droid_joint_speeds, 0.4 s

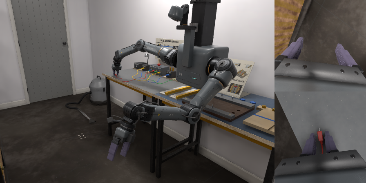R joints -36 110 -29 46 -36 24 -5, 217 -971 19, -7 -50 -86, -99 15 0, 28. L joints 47 3 -3 64 11 -86 110, 740 294 -17, 41 8 -91, -78 -49 -40, 94. Torso joints 261. Base. Camera 1016 976 527, -45 -83 -32, -88 48 0

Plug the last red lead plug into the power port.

[0.00, 0.00, 0.00, 0.00, 0.00, 0.00, 0.00, 1.00, 0.00, 0.00, 0.00, 0.00, 0.00, 0.00, 0.00, 0.00, 0.000, 0.000, 0.000, 0.000]
